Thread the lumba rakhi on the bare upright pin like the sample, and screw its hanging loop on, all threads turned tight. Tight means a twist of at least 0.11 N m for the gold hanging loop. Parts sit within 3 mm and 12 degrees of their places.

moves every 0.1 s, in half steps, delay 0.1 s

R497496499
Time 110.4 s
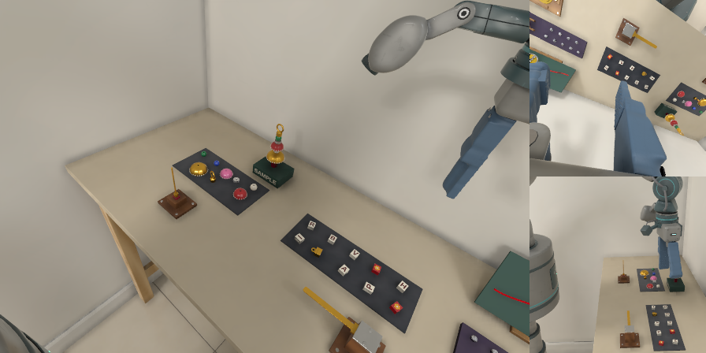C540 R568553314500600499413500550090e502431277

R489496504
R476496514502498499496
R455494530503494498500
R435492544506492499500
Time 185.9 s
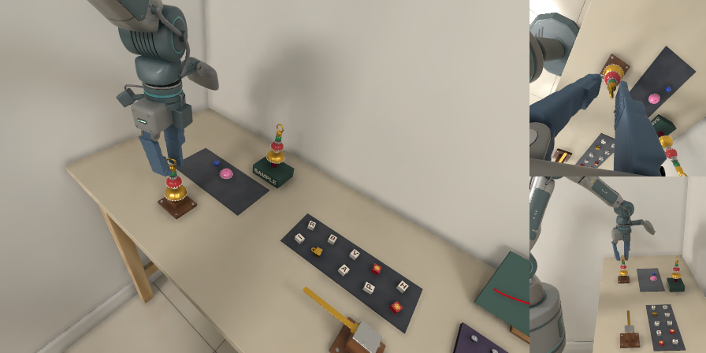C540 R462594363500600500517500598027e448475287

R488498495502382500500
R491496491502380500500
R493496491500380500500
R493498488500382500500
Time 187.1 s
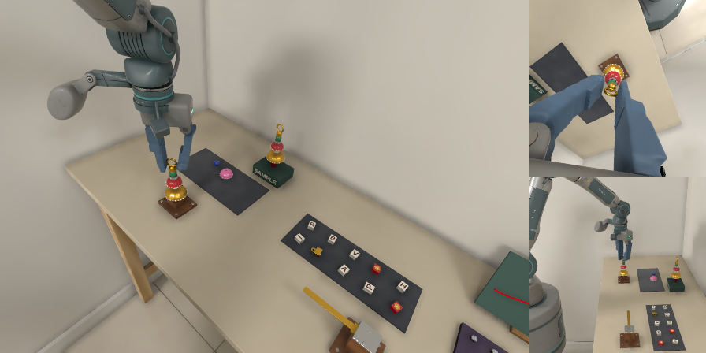C540 R459594360500600500400500493019e447474284

hold
R500498498500508500493
R502498502500550500504
R502498504500594500500
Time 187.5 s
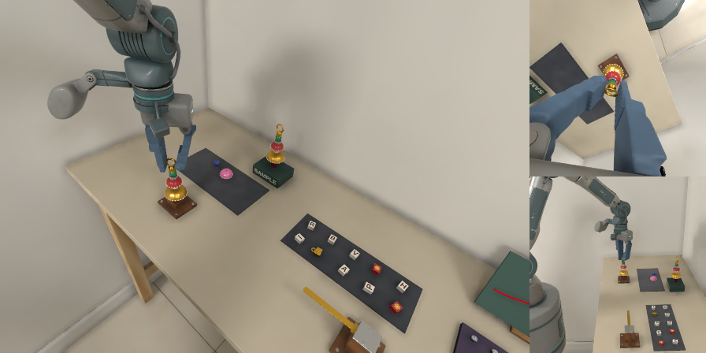C540 R459594360499600500400499495019e447474285

R502498506498614500500
R504498505500618500500
R507498505500620500500
R508498503500620500500
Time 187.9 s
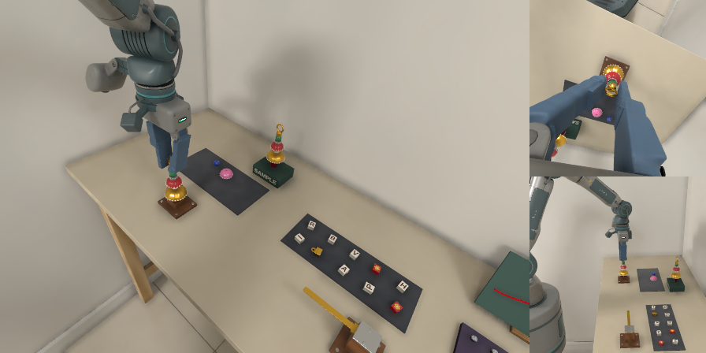C540 R460594362499600499425500566019e447474286

R509498501500620500500
R509498500500620500500
R509498498500618500500
R510498496498618500500
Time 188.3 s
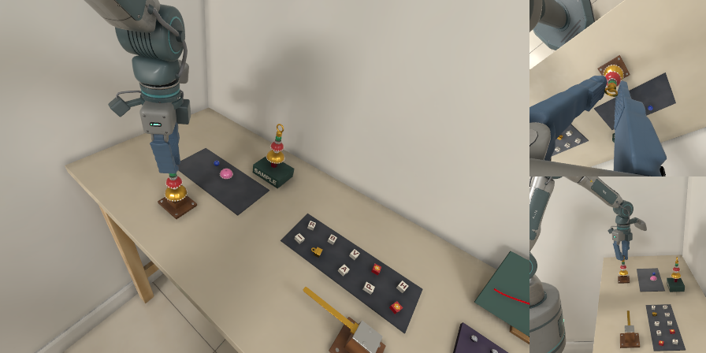C540 R462594363499600500514500599019e448475286

R509498494498620500500
R507498492498620501500
R505498491498620501500
R504498488499612502500
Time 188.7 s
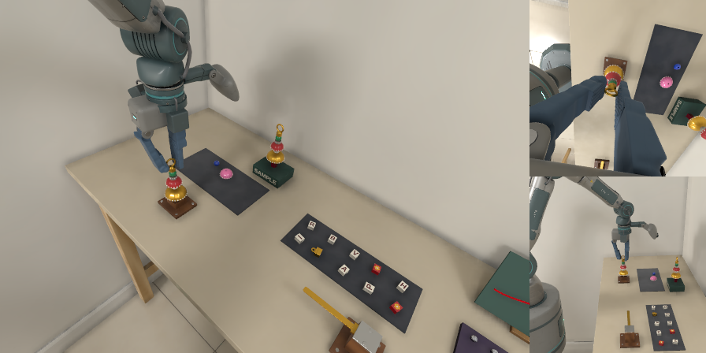C540 R463594362500600501585500552019e449474286

R502498490497578501500
R501498494498540500500
hold
R500498498500504500500
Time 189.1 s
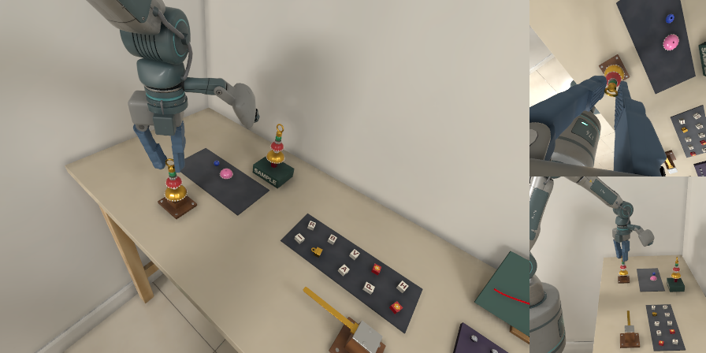C540 R464594361500600500600500506019e449474285

hold
hold
R500498498500498500510
R500498498500490500508
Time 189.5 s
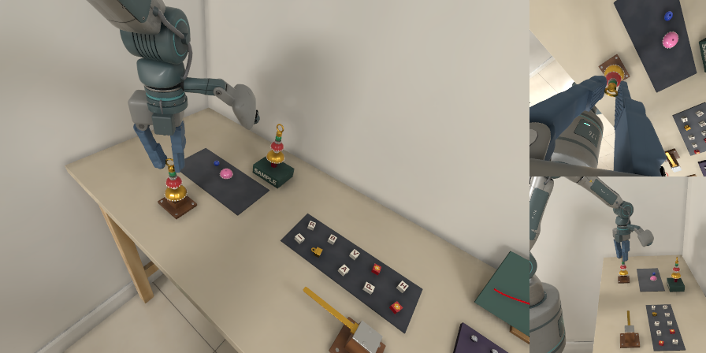C540 R464594361500600500600500505019e449474285

R502498502500452500500
R502496506502408500500
R497496507502384498500
R493496506503380499500
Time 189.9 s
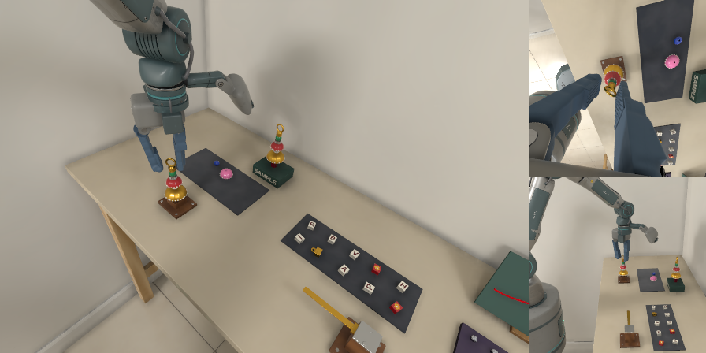C540 R464594362500600500587501549027e449475286

R489498505501380498500
R490498504500380500500
R488498500501380502500
R489496497502380501500
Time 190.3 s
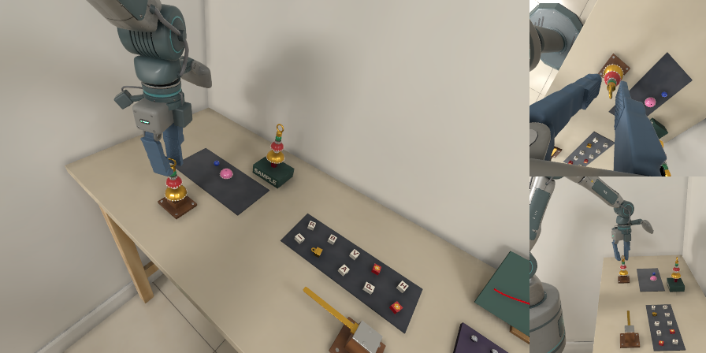C540 R462594363500600499517501598027e448475287

R489496493502380500500
R491496493502380500500
R493498491500380500500
R495498489500380500500
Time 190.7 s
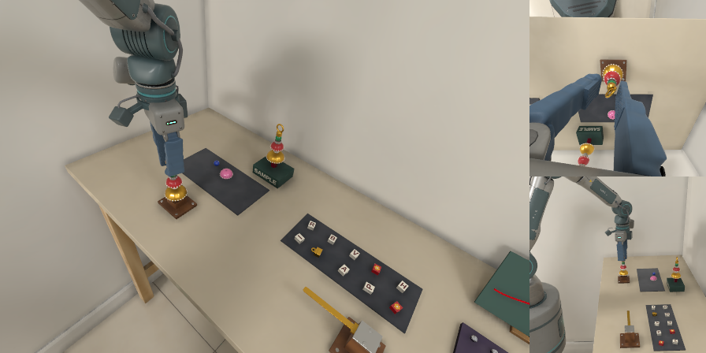C540 R460594362500600500427500568027e447474286

R496498487500382500500
R497498488500388500500
R501498489500422500500
R503498494500460500487
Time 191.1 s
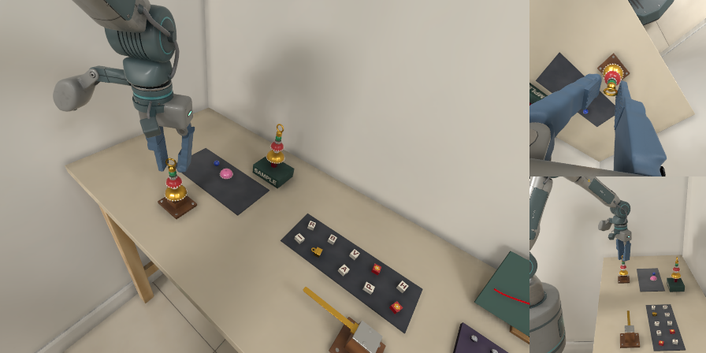C540 R459594360500600500400500502027e447474285

R504498496500486500500
hold
hold
hold
hold
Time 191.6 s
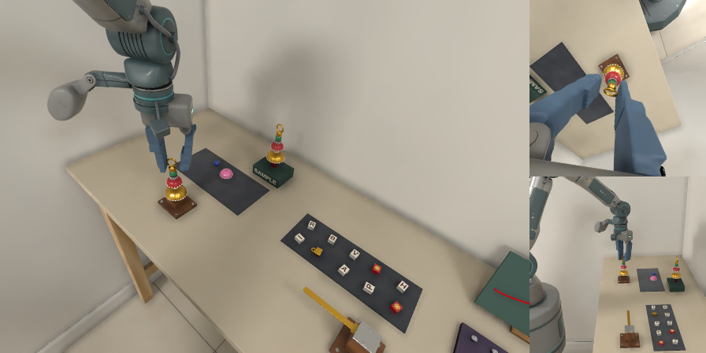C540 R459594360500600500400500492027e447474285

hold
hold
R500496498500508500500
R502496502500550500493
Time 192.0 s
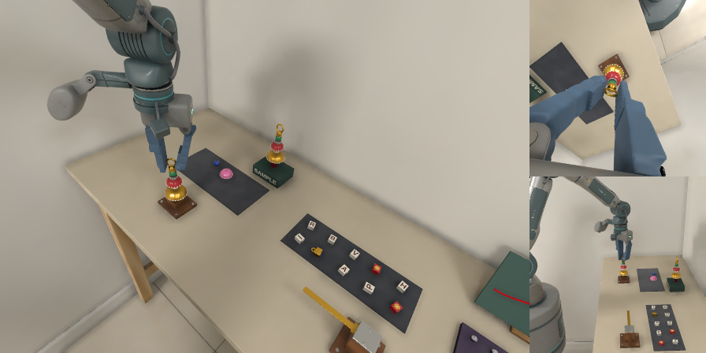C540 R459594360500600500400500493019e447474285

R502496506500594500504
R502498506500616500500
R504498505500620500500
R506498503500620500500
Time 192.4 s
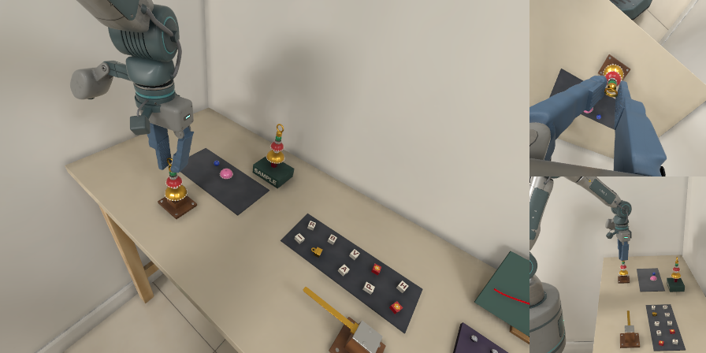C540 R459594362500600499412500547019e447474286

R508498503500620500500
R510498503500620500500
R511498500500620500500
R511496498500620500500
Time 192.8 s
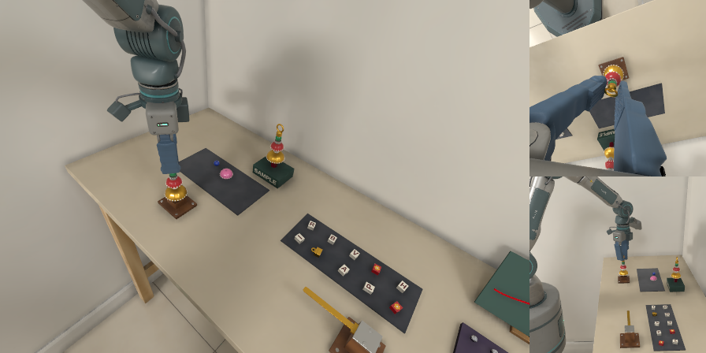C540 R461594363499600500492500600019e448475287

R510496496500620500500
R509496494500620500500
R507496492498620501500
R505496490497622500500
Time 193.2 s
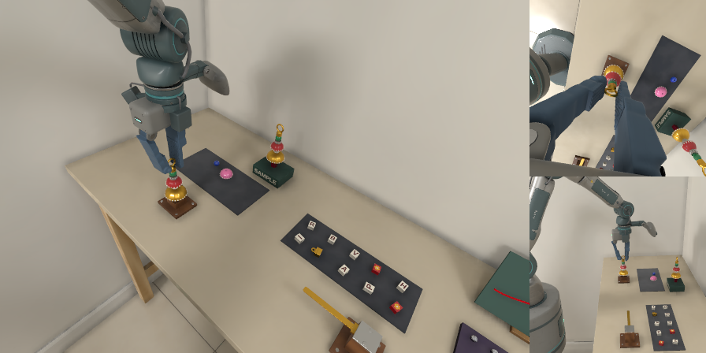C540 R463594362499600500564500576019e449475286

R504498488497614500500
R502498490500578500500
R501498494500540500510
R500498496498514500508
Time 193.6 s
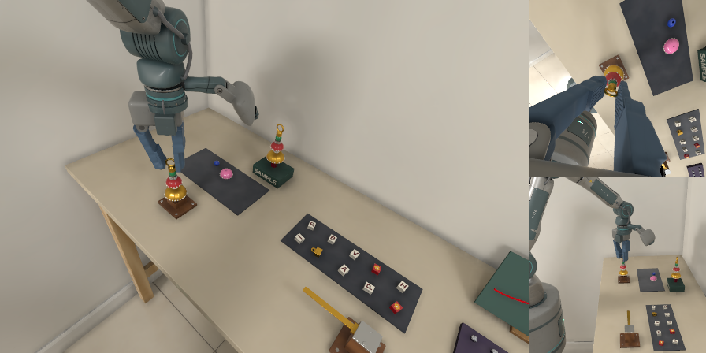C540 R464594361500600501599500510019e449474285

hold
R500498498
R500498498500492500500
R500498502500456500500
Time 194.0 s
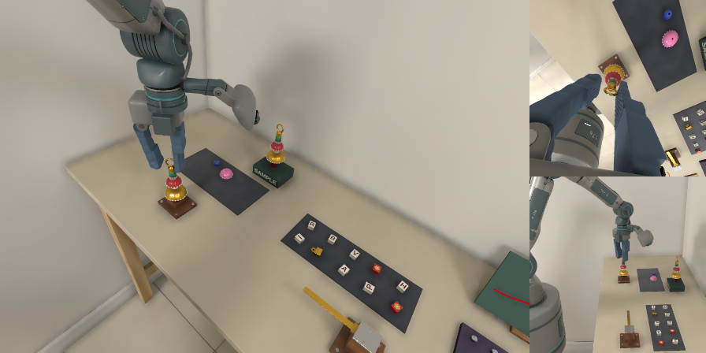C540 R464594361500600500600500504027e449474285

R500498506502418500500
R499498508502398500500
R496496505502392501500
R492496505501392498500
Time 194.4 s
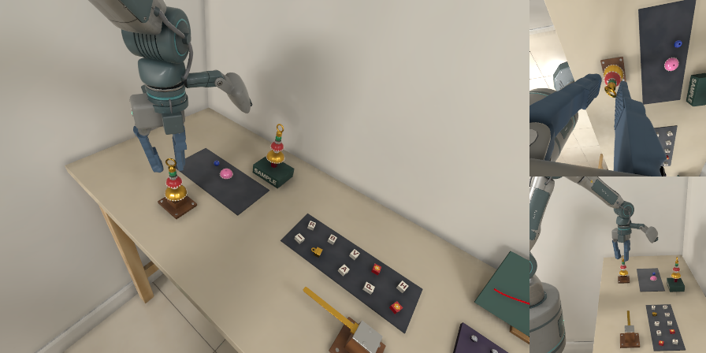C540 R464594362500600500580500560027e449475287

R492496503501394499500
R490498500502394499500
R490498498501392502500
R489496497500392502500
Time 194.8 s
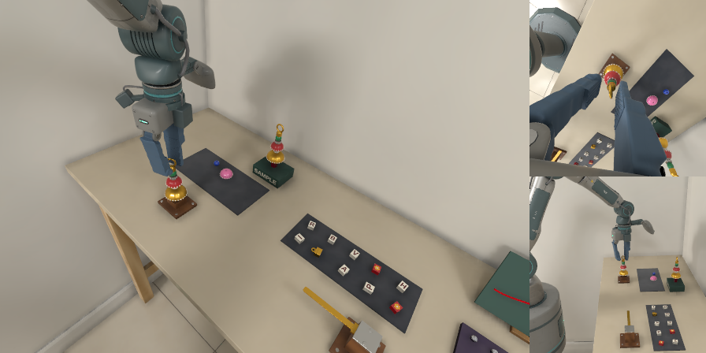C540 R462594363500600500524500597027e448475287

R490496496502394500500
R491498492502394500500
R493498491500394500500
R496498491500394500500
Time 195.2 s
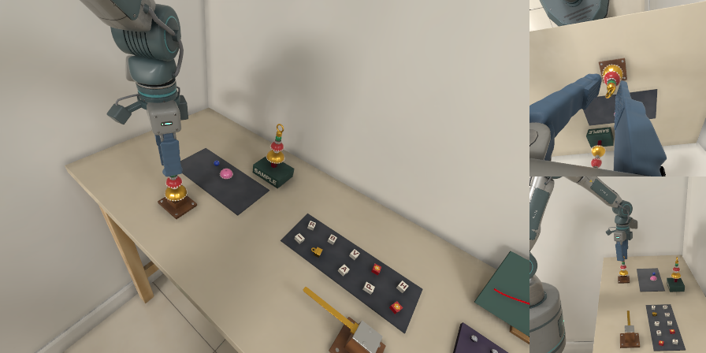C540 R460594362500600500439500579027e447475286

R497498489500394500500
R498498487500394500500
R499498487500398500500
R502496491500428500500
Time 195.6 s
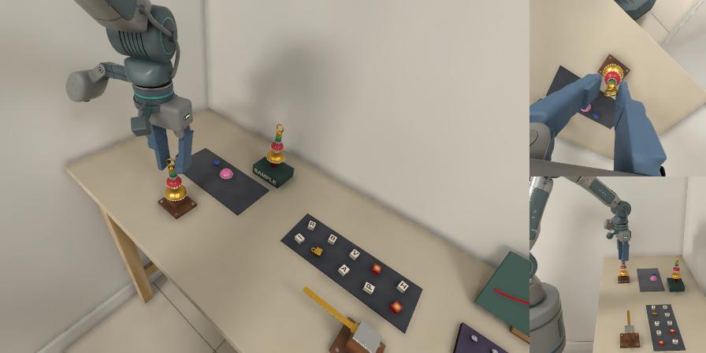C540 R459594361500600500403500523027e447474285

R504496496500464500483
R502498496500488500500
hold
hold
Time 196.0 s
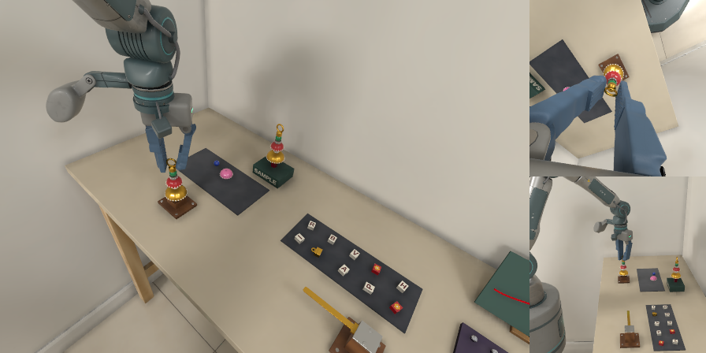C540 R459594360500600500401500488020e447474285

R502498498
hold
hold
hold
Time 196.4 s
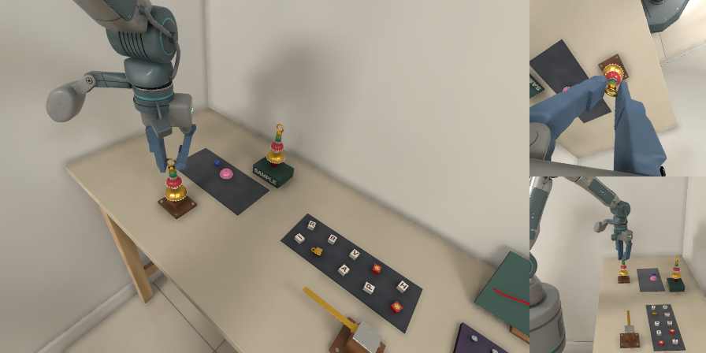C540 R459594360499600500401499488019e447474285

R502498500500544500500
R502498504500590500500
R502498506500610500500
R503498505500610500500
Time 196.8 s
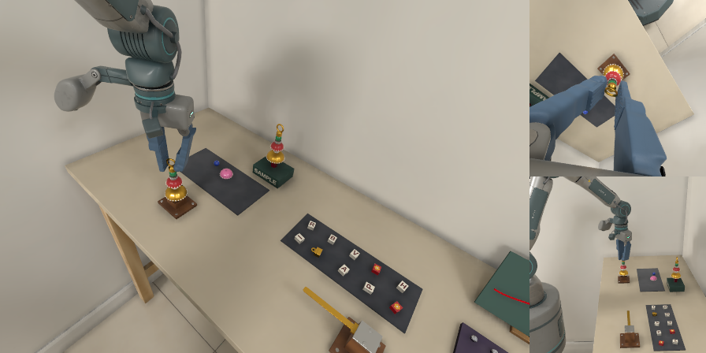C540 R459594361499600499405499530019e447474285

R504498505500612500500
R507498503500612500500
R509498503500610500500
R509498501500610500500
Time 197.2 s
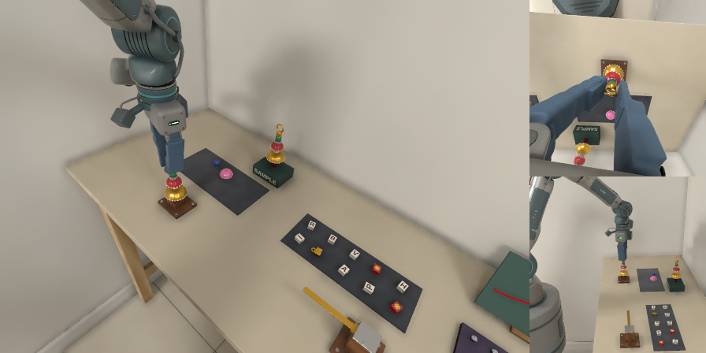C540 R460594363499600500457500590019e448475286

R509498499498612499500
R508498497498612500500
R508498495498610500500
R507498494500604500500
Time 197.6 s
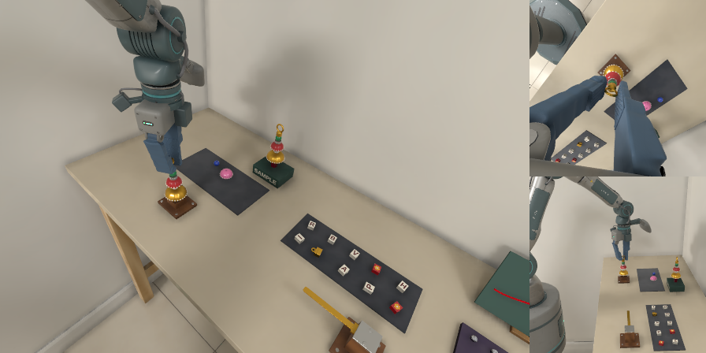C540 R462594363500600500527500596019e448475287

R504498495500568500500
R502498496500530500500
R500498497499510501500
R500498497500508500500
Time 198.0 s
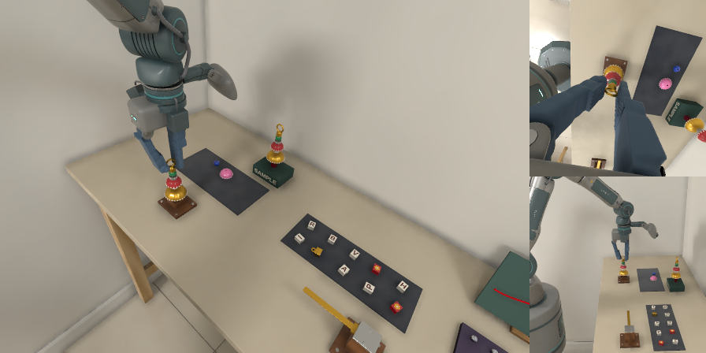C540 R463594362500600500571500571019e449475286

R500498497500508500500
R500498497500506500500
hold
hold
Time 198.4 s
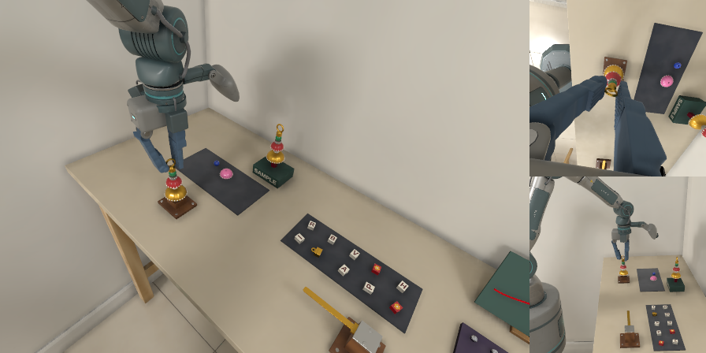C540 R463594362500600500573500568019e449475286

R500498497500502500511
hold
hold
hold
hold
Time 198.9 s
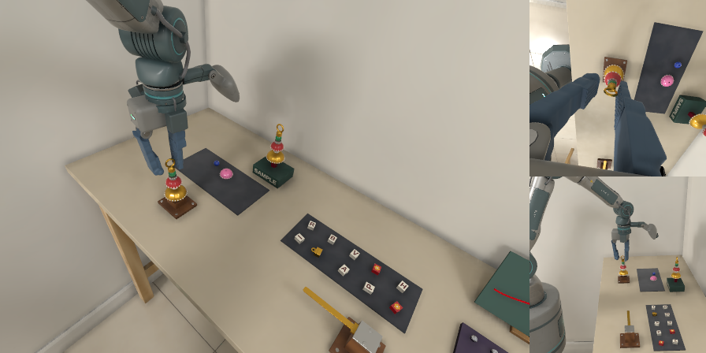C540 R463594362500600500574500567030e449475286

hold
R501490499
R503478500
R503460500500500500505
R503442497
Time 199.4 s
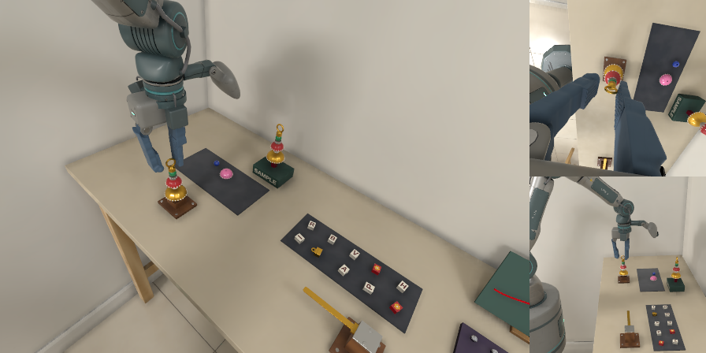C540 R463590363500600500574500567030e448474285

R499430489500500500512
R496424475
R491426462501500501506
R489432458
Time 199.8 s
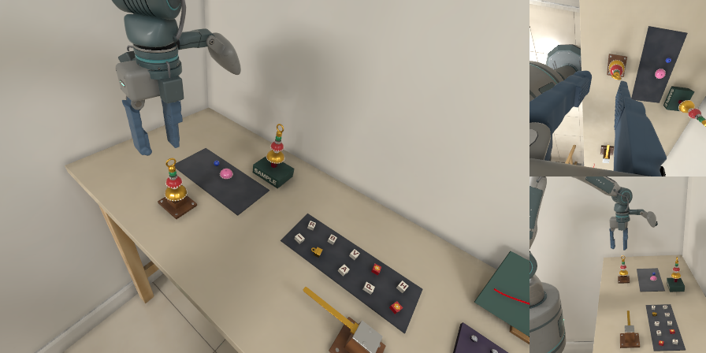C540 R462575358500600501574500567048e446469274

R492446464
R494462473
R496478483
R498490490
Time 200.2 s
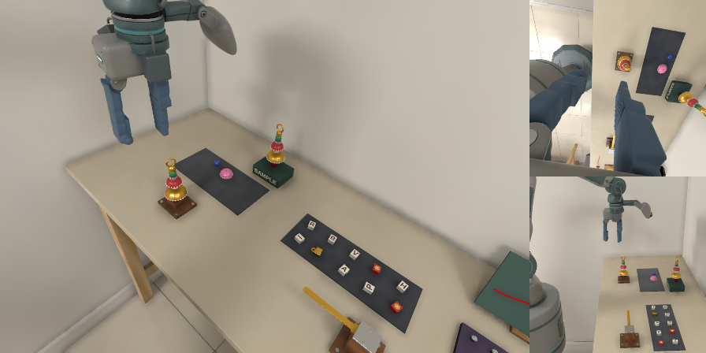C540 R461567353500600501574500567048e445467266

R500496497497500500503
hold
R500498497500500500500
hold
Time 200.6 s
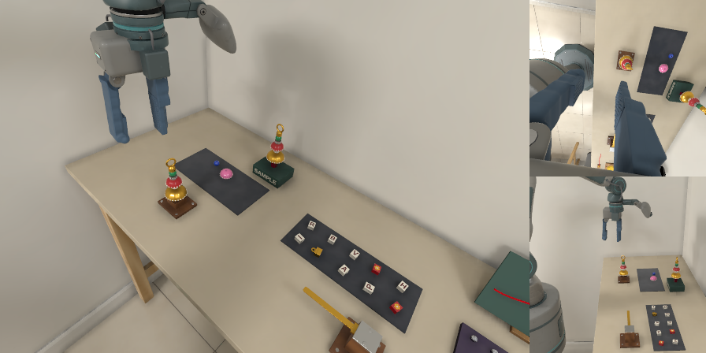C540 R461567353500600500574500567051e445467266

R500496497
hold
hold
hold
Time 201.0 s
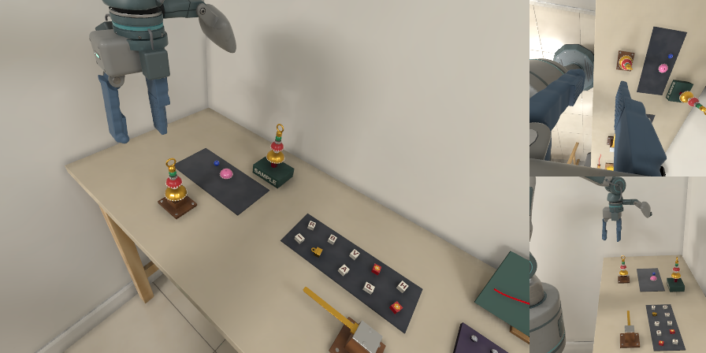C540 R461566353500600500574500567051e445467266

hold
hold
hold
hold
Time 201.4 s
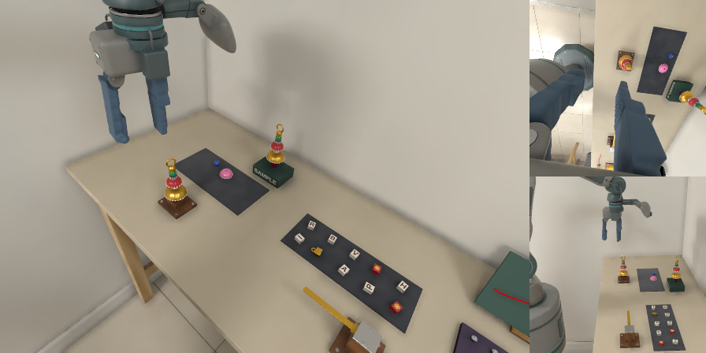C540 R461566353500600500574500567051e445467266

hold
hold
hold
hold
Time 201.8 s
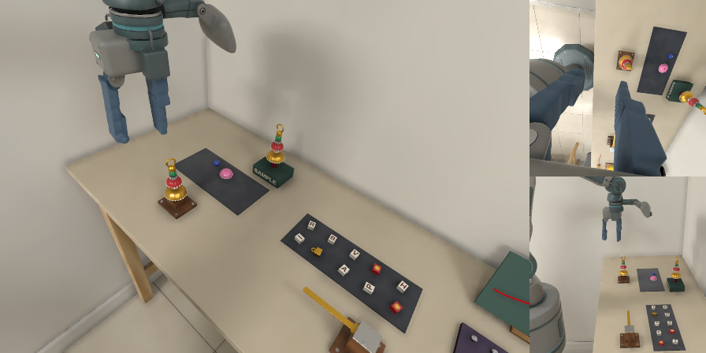C540 R461566353500600500574500567051e445467266

done
